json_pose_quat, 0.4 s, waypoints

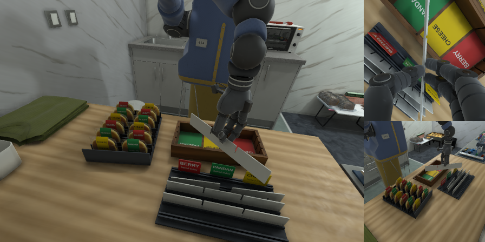R 717 179 156, -4 0 -100, -81 58 3, 0, tips 0 -10 176, 15 9 178, -15 9 177. Base. Camera 1167 160 503, -79 -23 -57, -31 95 5
{"arm": {"position": [0.717, 0.179, 0.156], "rotation": [0.019, 0.458, -0.889, -0.009], "gripper": 0.000, "thumb": [0.000, -0.010, 0.176], "index": [0.015, 0.009, 0.178], "middle": [-0.015, 0.009, 0.177]}, "base": [0.000, 0.000, 0.000]}

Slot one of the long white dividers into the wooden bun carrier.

{"arm": {"position": [0.662, 0.171, 0.152], "rotation": [0.034, 0.691, -0.722, -0.015], "thumb": [0.000, 0.009, 0.166], "index": [0.015, -0.007, 0.171], "middle": [-0.015, -0.006, 0.171]}}
